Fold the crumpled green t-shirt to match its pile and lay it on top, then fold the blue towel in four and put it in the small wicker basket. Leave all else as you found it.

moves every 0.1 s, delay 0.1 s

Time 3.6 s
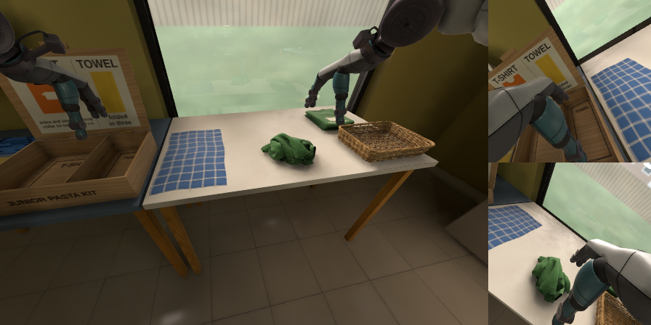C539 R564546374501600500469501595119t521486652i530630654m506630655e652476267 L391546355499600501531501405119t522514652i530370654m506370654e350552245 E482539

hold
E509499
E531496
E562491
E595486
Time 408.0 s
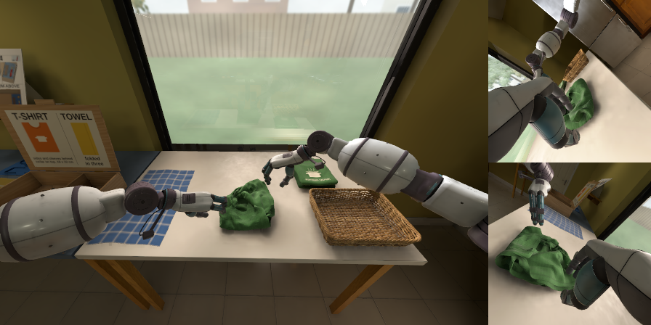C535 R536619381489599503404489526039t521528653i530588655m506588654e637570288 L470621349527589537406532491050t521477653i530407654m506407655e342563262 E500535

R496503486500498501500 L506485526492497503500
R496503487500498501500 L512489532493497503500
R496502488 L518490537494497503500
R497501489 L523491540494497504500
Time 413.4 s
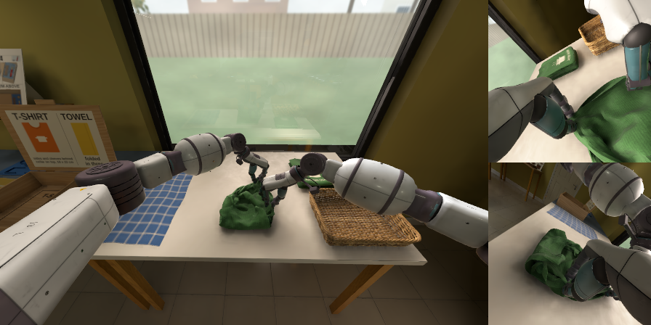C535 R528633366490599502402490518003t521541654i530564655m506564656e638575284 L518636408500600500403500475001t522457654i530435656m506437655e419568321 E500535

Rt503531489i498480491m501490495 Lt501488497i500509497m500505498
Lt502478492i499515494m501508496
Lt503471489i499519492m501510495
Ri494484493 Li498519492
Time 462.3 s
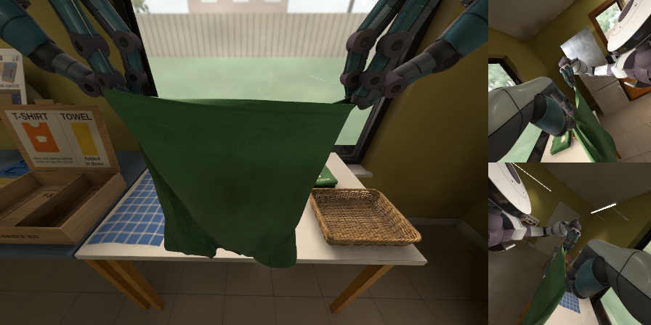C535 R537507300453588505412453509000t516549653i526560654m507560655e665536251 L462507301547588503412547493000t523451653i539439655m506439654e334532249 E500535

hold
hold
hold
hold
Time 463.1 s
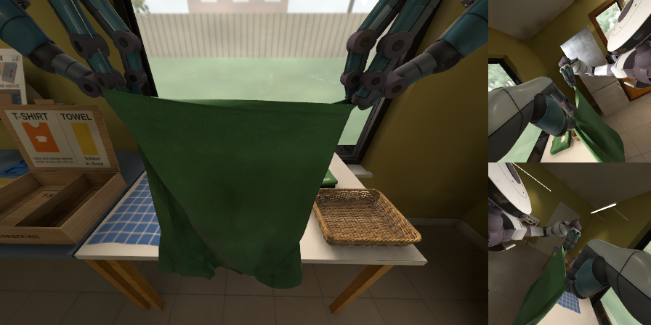C535 R537507300453588505412453509000t516549653i526560654m507560655e665537251 L462507301547588503412547493000t523451653i539439655m506439654e334532249 E500535

hold
hold
hold
hold
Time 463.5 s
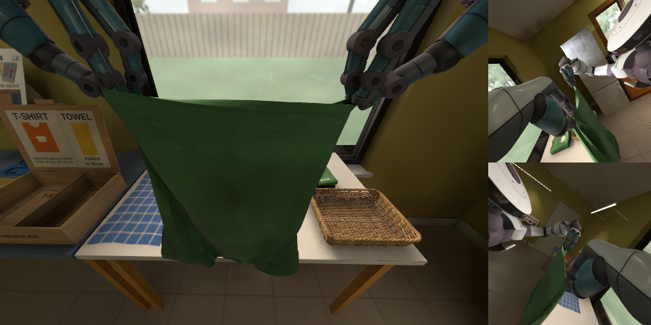C535 R537507300453588505412453509000t516549653i526560654m507560655e665537251 L462507301547588503412547493000t523451653i539439655m506439654e334532249 E500535

hold
hold
hold
hold
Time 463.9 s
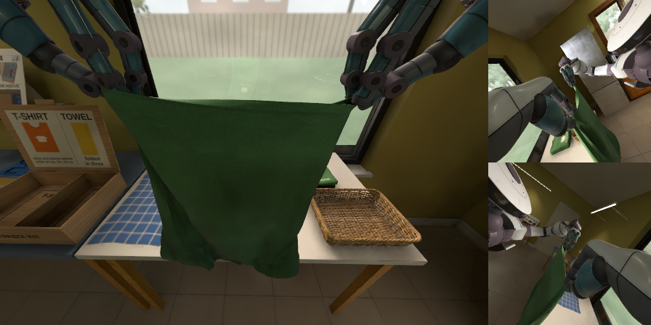C535 R537507300453588505412453509000t516549653i526560654m507560655e665537251 L462507301547588503412547493000t523451653i539439655m506439654e334532249 E500535

hold
hold
hold
hold
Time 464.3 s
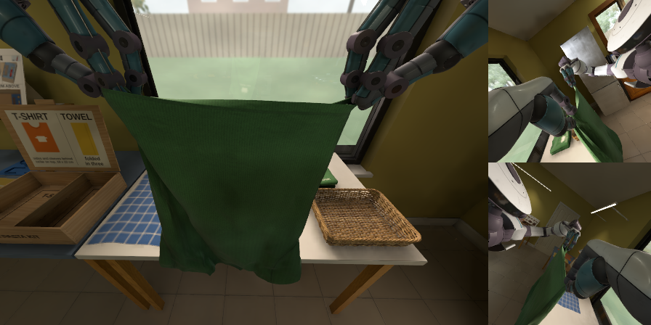C535 R537507300453588505412453509000t516549653i526560654m507560655e665537251 L462507301547588503412547493000t523451653i539439655m506439654e334532249 E500535

hold
hold
hold
hold
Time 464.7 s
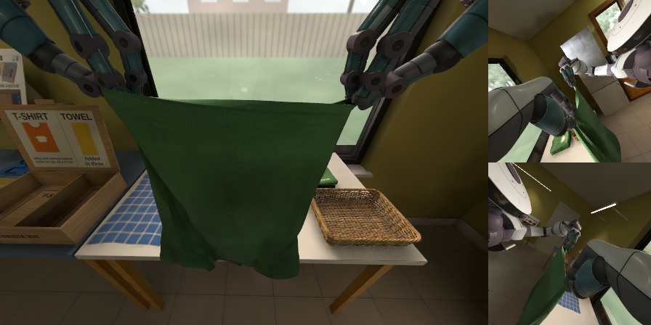C535 R537507300453588505412453509000t516549653i526560654m507560655e665537251 L462507301547588503412547493000t523451653i539439655m506439654e334532249 E500535

hold
hold
hold
R500501500 L500501500
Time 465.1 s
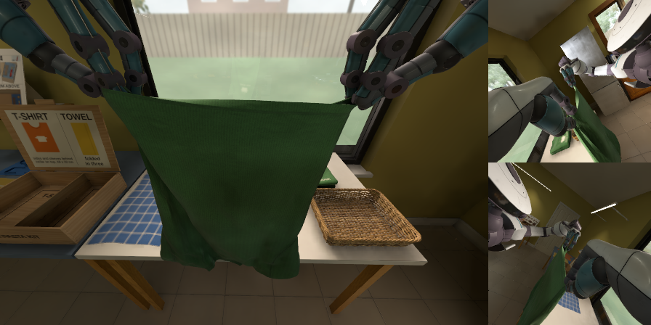C535 R537507300453588505412453509000t516549653i526560654m507560655e665537251 L462507301547588503412547493000t523451653i539439655m506439654e334532249 E500535

R500507500 L500507500
R500515500 L500515500
R500524500 L500524499
R500531499 L500530499
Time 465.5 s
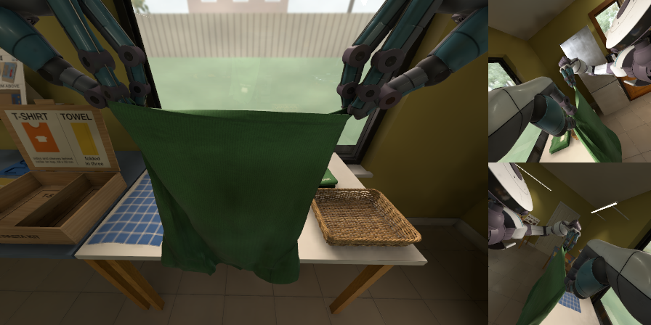C535 R537513300453588505412453509000t516549653i526560654m507560655e666538248 L462513301547588503412547493000t523451653i539439655m506439654e333534246 E500535

R500533499 L500533499
R500534499 L500534499
R500534500e506503480 L500534500
R500534499e505502481 L500534500
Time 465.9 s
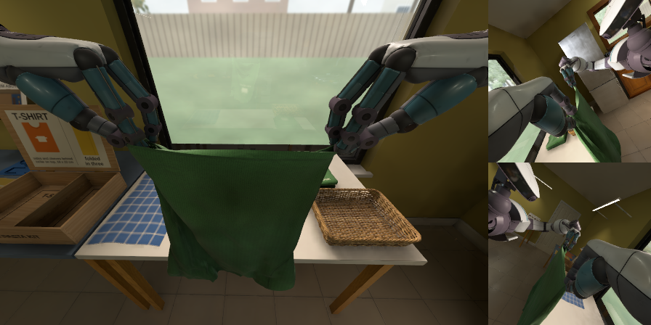C535 R537526299453588505412453509000t516549653i526560654m507560655e668541242 L462526301547588503412547493000t523451653i539439655m506439654e332537241 E500535

R500533499e504501483 L500534500e496503485
R500533500 L500534499e497502486
R500533500 L500533500e496502486
R500534500 L500534500
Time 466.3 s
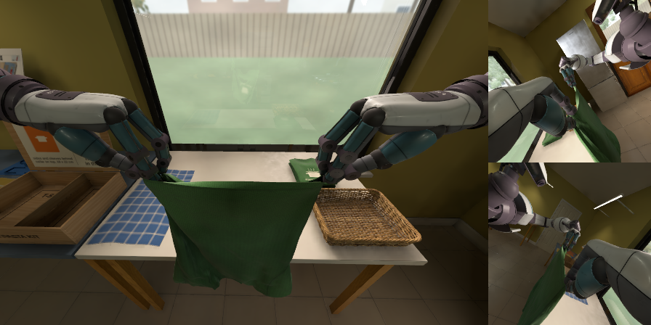C535 R537541299453588505412453509000t516549653i526560654m507560655e670541234 L462541300547588503412547493000t523451653i539439655m506439654e330539234 E500535

R500534501 L500534500
R500534500 L500534500
R500534500 L500534500
R501534500 L500535500
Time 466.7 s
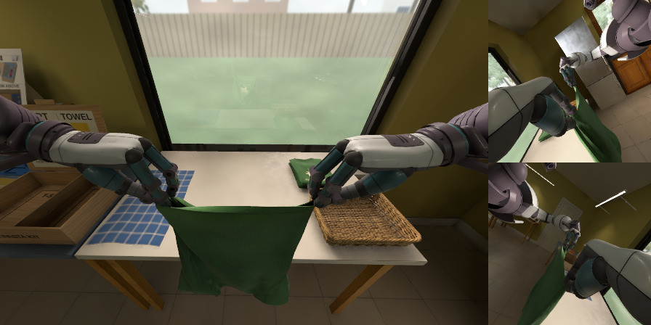C535 R537558299453588504412453509000t516549653i526560654m507560655e671543228 L462558300547588503412547493000t523451653i539439655m506439654e329541229 E500535

R501535500 L500535500
R500535500 L499535500
R500534501 L499535501
R500534501 L500535500
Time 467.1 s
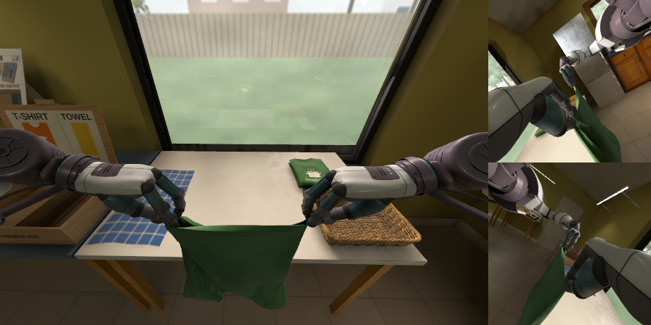C535 R537573299453588504412453509000t516549653i526560654m507560655e671545226 L462573301547588503412547493000t523451653i539439655m506439654e329543228 E500535

R500534501 L500534501
R500533501 L500533500
R501532501 L500532501
R501531501 L500531501
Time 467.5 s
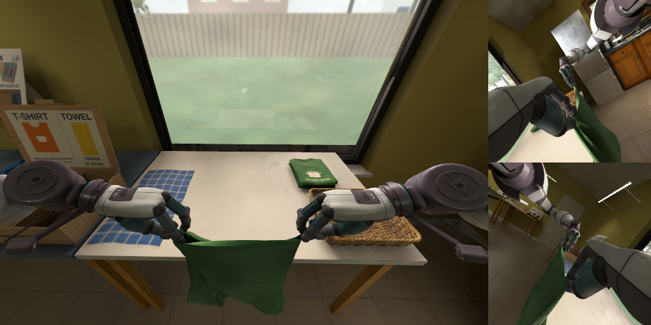C535 R537586300453588504412453509000t516549653i526560654m507560655e671547226 L462586301547588503412547493000t523451653i539439655m506439654e329546228 E500535

R500531505500500499500 L500531505501500501500
R500531509500500498500e497510510 L500531508500500502500e502507511
R500531514500501497500 L500532514500500502500
R500531519 L500531519500500502500
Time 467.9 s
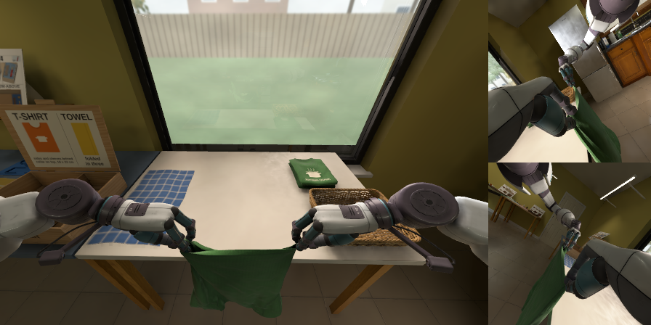C535 R537602303455589504411455509000t516549653i526560654m507560655e670553230 L462602305546589503411546494000t523451653i539439655m506439654e330550232 E500535

R500531522500500498500 L501531522500500503500
R500528525500500498500 L501529525
R501525527500500497500 L501526526500500502500
R501523528e491515522 L500522527500499502500
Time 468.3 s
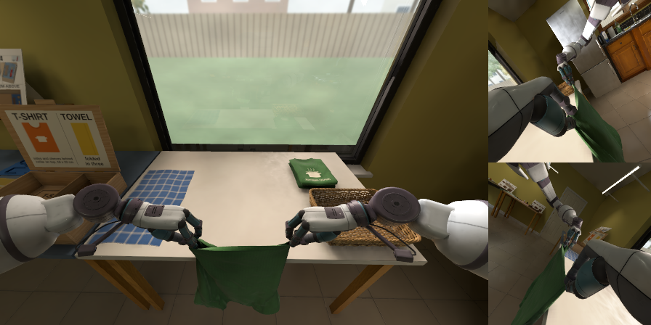C535 R537614314457590504410457509000t516549653i526560654m507560655e667562238 L462614315543590503410543494000t523451653i539439655m506439654e333558242 E500535

R500518528500501498500 L501518527500499503500e509510522
R500514527500501497500 L501515526500499503500e509507522
R500511527500501496500 L501511527500499503500
R500509528500501496500 L501510528500499504500
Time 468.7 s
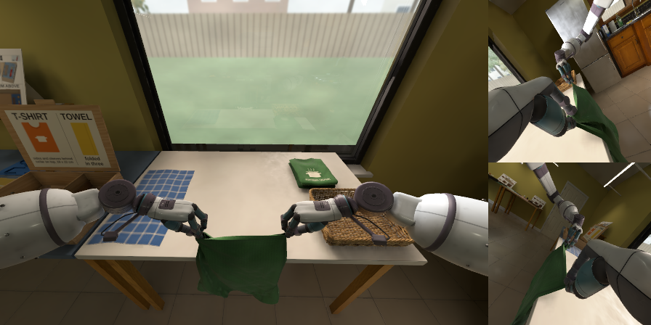C535 R537621324460592503409460510000t516549653i526560654m507560655e664566245 L463621325540592502409540492000t523451653i539439655m506439654e336561249 E500535

R500507530500502496500 L501507531500498504500
R500508531500502496500 L501507531500498504500
R499507532500502496500 L501507533500498504500e512503523
R499506533500502496500 L501506534500498504500e513501525
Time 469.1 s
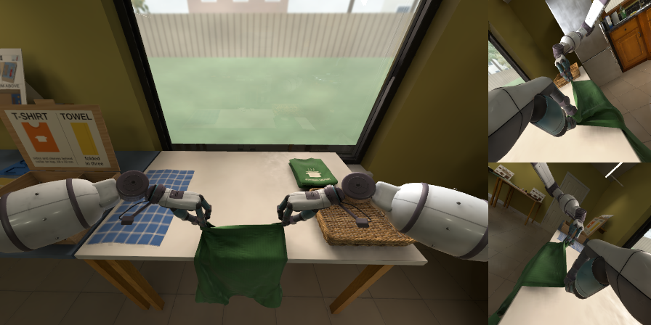C535 R537625339466594504407466513000t516549653i526560654m507560655e658571257 L463625340534594503407534490000t523451653i539439655m506439654e343565261 E500535

R500506535500502496500 L501506535500498504500
R500506536500502496500e486504524 L501506535500498504500
R500504536500502496500e485501525 L501505536500498504500
R500504536500502496500e484502524 L501504536500498504500
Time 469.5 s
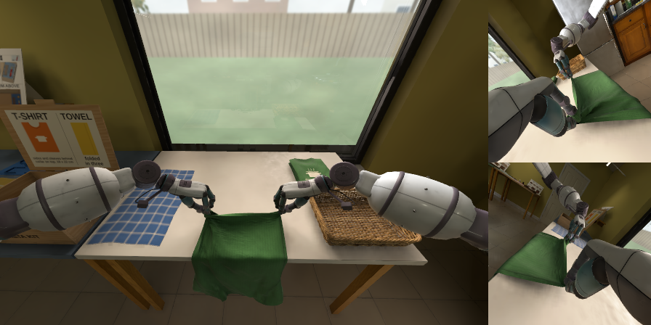C535 R538627354472596503405472515000t516549653i526559654m507560655e651573268 L463627356529596503405529487000t523451653i539439655m506439654e349567272 E500535

R500505535500502496500e484503523 L501505535500499505500
R500504536501502496500e483501524 L501504535501499505500
R500504535501502496500 L501504534501498504500
R500503535500502496500 L501503534500498504500
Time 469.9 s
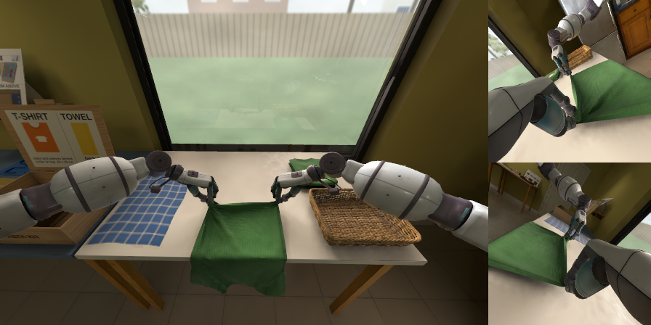C535 R538629368477597504404476517000t516549653i526559654m507560655e645574275 L463629369523597503404524486000t523451653i539439655m506439654e355567280 E500535

R500504534500502496500 L501503533500498504500
R500504534500502496500 L502503533500497503500e518499520
R500504534500503497500e481498522 L501504532500497503500e518497520
R499503534500503497500e481497521 L501503532500497503500e519497520
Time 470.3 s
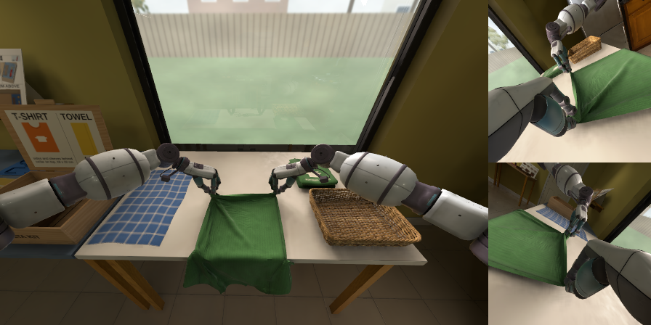C535 R538631385482598503404482521000t516549653i526559654m507560655e635575288 L463631385518598502403518482000t523451653i539439655m506439654e366567292 E500535

R500503533500503497500e479497521 L501502532500497503500e520498519
R500504533500503497500e478498521 L501503531500497503500e522499519
R500503534500503497500e476498521 L501502532500498503500e523498519
R500504534500502497500e475498521 L501504532500498503500e524499519
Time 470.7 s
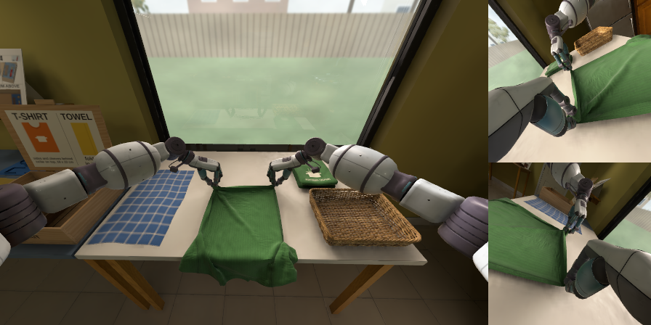C535 R538633399486599502404486525000t516549653i526559654m507560655e625574297 L464632399514599502403514478000t523451653i539439655m506439654e376567300 E500535

R500503535500502497500e474496521 L501503531500497503500e525498519
R500503534500503497500 L501503531500497503500e526498518
R499502534500503497500 L501501532501497503500e528497519
R500503534500503496500 L501502531500498504500
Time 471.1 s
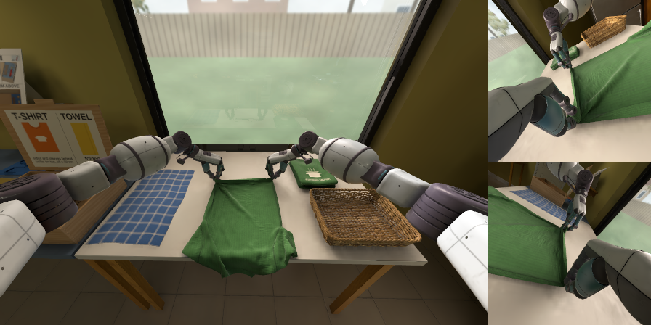C535 R539634412489599502405489528000t516549653i526559654m507560655e616573304 L464633411511599501404511475000t523451653i539439655m506439654e384567306 E500535

R500502534500503496500 L501502531500498504500
R500503533501502497500 L501501530500497503500
R499502527501502497500 L501501524
R499501519 L501500517501498502500
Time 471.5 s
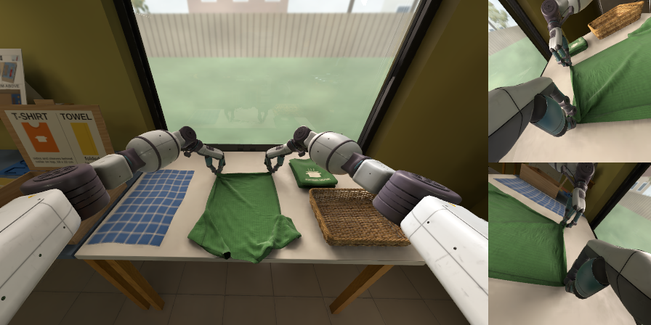C535 R538635427494600501405494531000t516549653i526559653m507560655e596570315 L464634425507600501404507471000t523451653i539439655m506439654e402566316 E500535

R500500510 L500500509501499502500
R501499503500501499500
hold
R500500500501500499500
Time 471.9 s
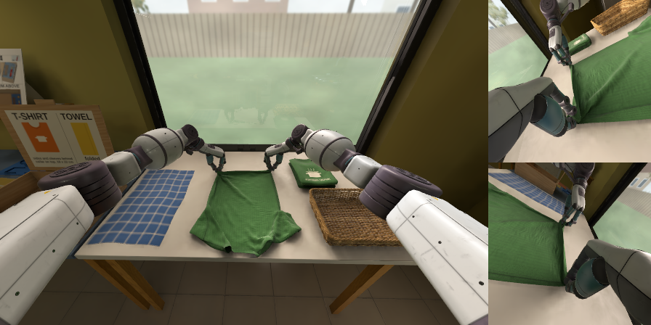C535 R539635430495600501406495533000t516549653i526559653m507560655e592569317 L464634428505600502405506470000t523451653i539439655m506439654e405565317 E500535

L500500500
hold
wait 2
R500500501
L500501501
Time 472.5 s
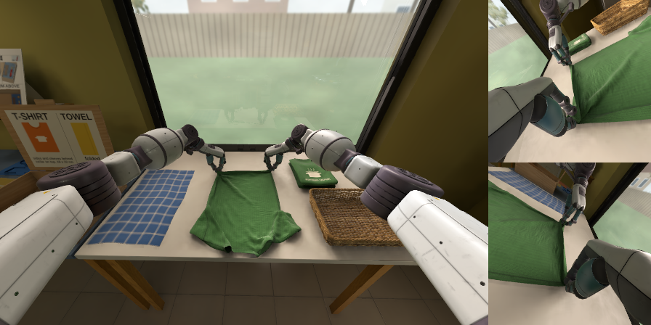C535 R539635430496600502405495532000t516549653i526559653m507560655e593569317 L464634428505600502405506470000t523451653i539439655m506439654e405565317 E500535

hold
hold
hold
R501501501t508526490
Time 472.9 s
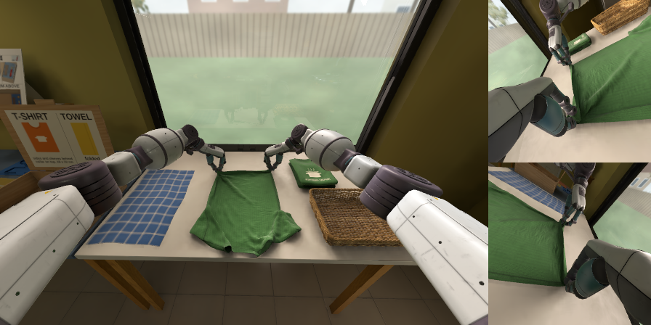C535 R539635430496600502405495532000t516549653i526559653m507560655e592569317 L464634428505600502405506470000t523451653i539439655m506439654e406565317 E500535

R502502502t507515494i503493497m500501498
R502502502t505495500i503511501m499510501
R502501502t505483501i501522502m499520502
R502501501t504483501i501524501m499521501
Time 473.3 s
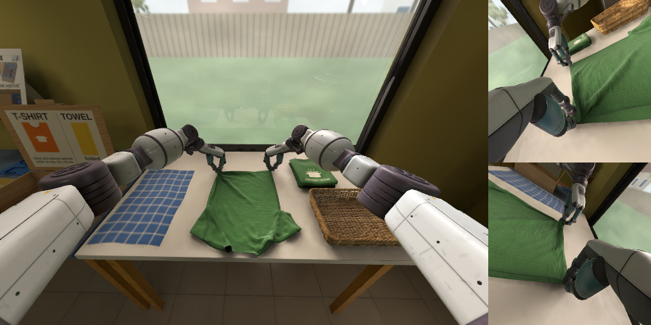C535 R539636431495600502405495532000t519548652i529563654m506566655e592569317 L464634428505600502405506470000t523451653i539439655m506439654e406565317 E500535

R502501501t501485500m500515499
R502501501t500493500i501508500m500508499
Ri500503500
hold
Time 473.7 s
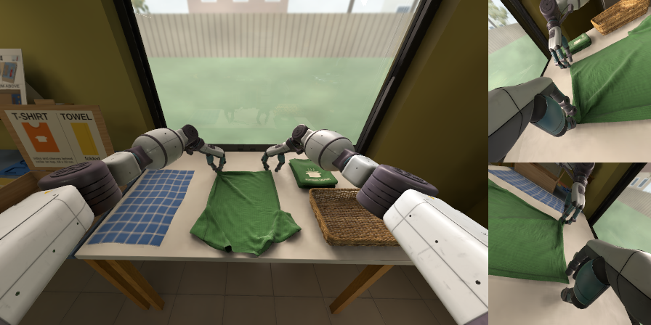C535 R540636431495600502405495532033t521531653i530585655m506585655e591569318 L464634428505600502405505470000t523451653i539439655m506439654e405565317 E500535

hold
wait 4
R501489498t500498500i500503500m500502500
R502477496t500495500i500505500m500505500e515489498
R502471491500500501500e523487495
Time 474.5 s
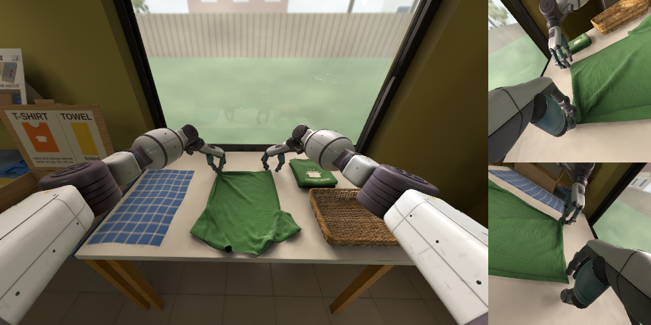C535 R540633431496600502405495532037t521529653i530587655m506587655e594567317 L464634428505600502405506470000t523451653i539439655m506439654e406565317 E500535

R500473485t500497500
R498478477
R495484470
R492490461
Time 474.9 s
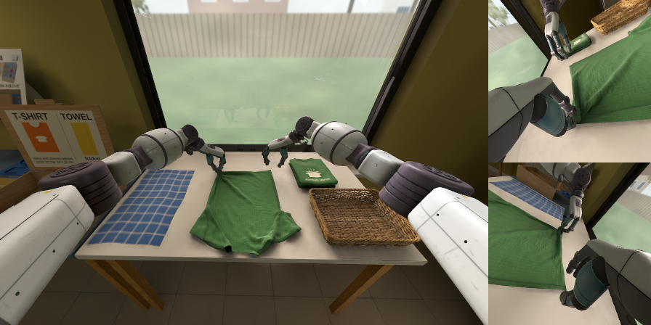C535 R540622423496600503406495532044t521525653i530590655m506590655e608565311 L464634428505600502405506470000t523451653i539439655m506439654e406565317 E500535

R489491456e538498478
R486493451e536496478
R484494449e532496479
R482496449
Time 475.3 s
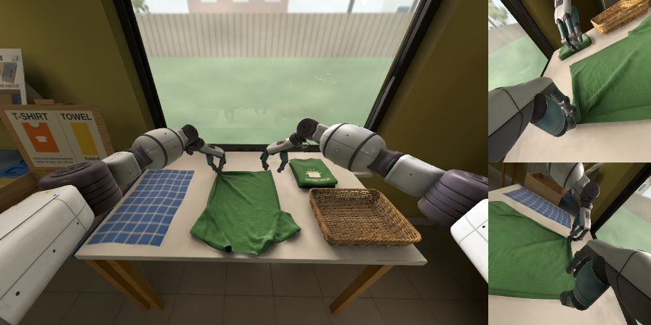C535 R536619407496600503406495533044t521525653i530590655m506590655e621564304 L464634428505600502405506470000t523451653i539439655m506439654e406565317 E500535

R482497451
R481499455
R480500460e512498490
R477500464
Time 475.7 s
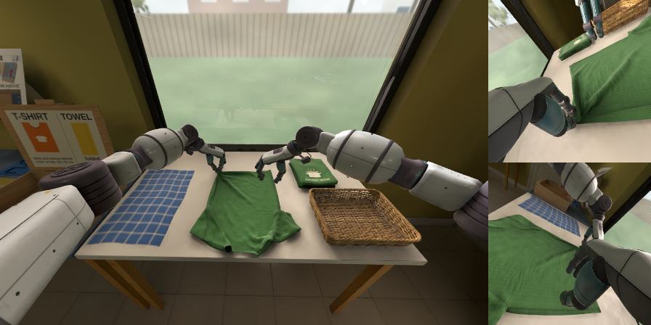C535 R527617384496600503406495533044t521525653i530590655m506590655e632563294 L464634428505600502405506470000t523451653i539439655m506439654e405565317 E500535

R474500467
R470501468498499500500
R466501468
R463501469e491499508
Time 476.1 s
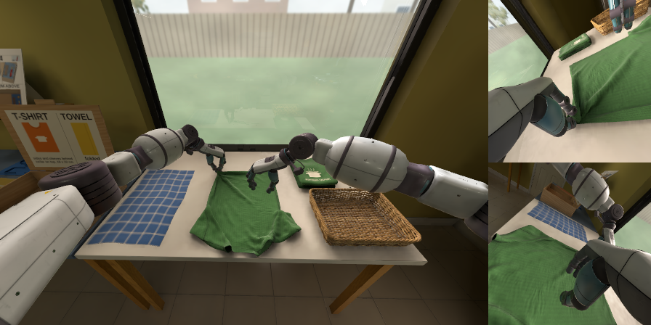C535 R517617371496600502406495532044t521525653i530590655m506590655e633563294 L464634428505600502405506470000t523451653i538439655m506439654e405565318 E500535

R462502471e489499510
R460501473e484501513
R460502475499500499500
R460501478
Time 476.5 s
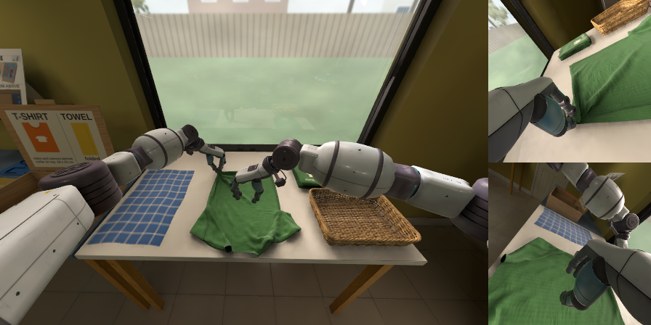C535 R501618358496600501405496532044t521525653i530590655m506590655e628563298 L464634428505600502405505470000t523451653i538439655m506439654e406566318 E500535

R460502480
R460504482
R461506485500500499500e471505518
R460509486e469505518
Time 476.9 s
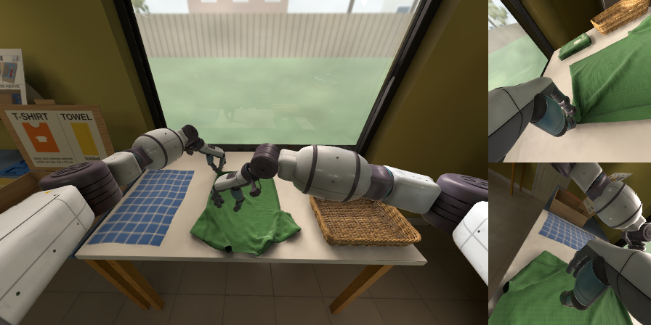C535 R481619349497600501405497533044t521525653i530590655m506590655e614567307 L464634428505600502405505470000t523451653i538439655m506439654e406566317 E500535

R459511487500500499500e466507517
R458514489499500499500e464510516
R459515490e463511514
R466513493
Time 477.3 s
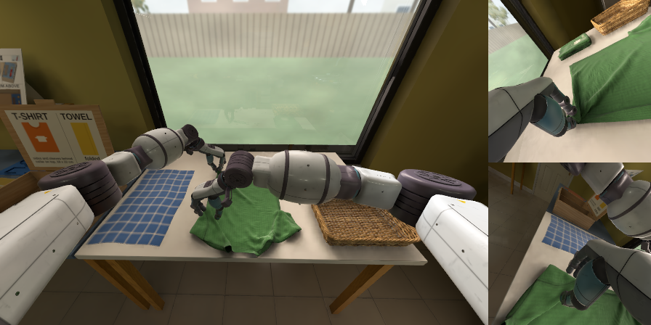C535 R466624344499600500405499533044t521525653i530590655m506590655e603569313 L464634428505600502405505470000t523451653i538439655m506439654e405565317 E500535

R476509496500500500500
R488505498
R496501500
hold
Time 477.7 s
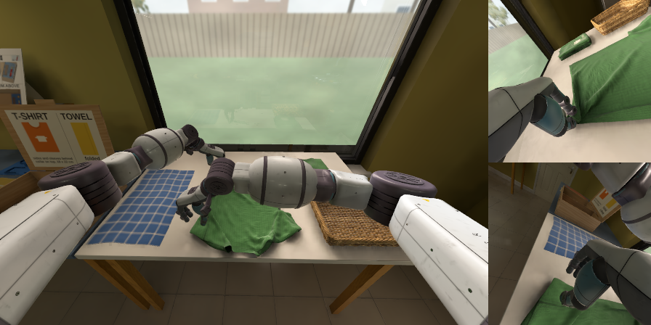C535 R455628342500600499405500533044t521525653i530590655m506591655e592572316 L464634428505600502405506470000t523451653i538439655m506439654e406565317 E500535

hold
R500506500
R500511500
R500514500
